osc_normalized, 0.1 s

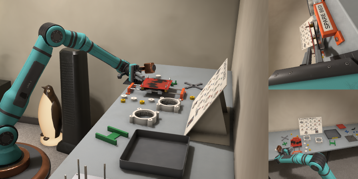R 870 112 61, 30 -95 -3, -1 3 -100, 12. Base. Camera 358 -1676 687, 23 91 -35, 97 -24 2

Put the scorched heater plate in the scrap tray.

[0.005, -0.020, 0.001, 0.000, 0.000, 0.000, 0.78, 0.000, 0.000, 0.000]
